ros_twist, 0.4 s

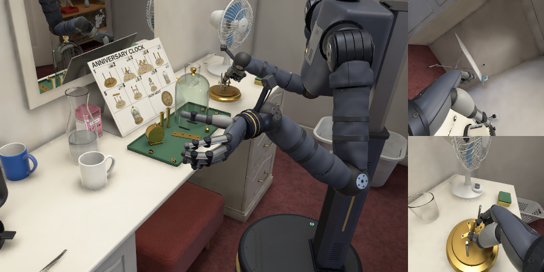R 390 -473 73, 48 -23 -85, -40 -91 2, 3, tips 19 34 124, 19 58 126, 7 45 63, -10 43 56, -22 42 51. L 448 562 379, 97 20 12, 19 -98 10, 96, tips 15 12 123, 21 -106 124, 4 -106 125, -13 -107 122, -28 -104 102. Camera 373 1229 762, 5 -86 -51, -99 -9 5

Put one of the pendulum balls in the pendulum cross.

right_twist: {linear: {x: 0.000, y: 0.000, z: -0.010}, angular: {x: 0.00, y: 0.00, z: 0.00}}
right_gripper: {position: 0.000}
right_thumb: {thumb_x: -0.007, thumb_y: -0.029, thumb_z: 0.010}
right_index: {index_x: -0.008, index_y: 0.025, index_z: 0.013}
right_middle: {middle_x: 0.000, middle_y: 0.000, middle_z: 0.000}
right_ring: {ring_x: 0.001, ring_y: 0.003, ring_z: -0.001}
right_little: {little_x: 0.000, little_y: 0.000, little_z: 0.000}
left_twist: {linear: {x: 0.000, y: 0.000, z: 0.000}, angular: {x: 0.00, y: 0.00, z: 0.00}}
left_gripper: {position: 0.096}
left_thumb: {thumb_x: 0.000, thumb_y: 0.000, thumb_z: 0.000}
left_index: {index_x: 0.000, index_y: 0.000, index_z: 0.000}
left_middle: {middle_x: 0.000, middle_y: 0.000, middle_z: 0.000}
left_ring: {ring_x: 0.000, ring_y: 0.000, ring_z: 0.000}
left_little: {little_x: 0.000, little_y: 0.000, little_z: 0.000}
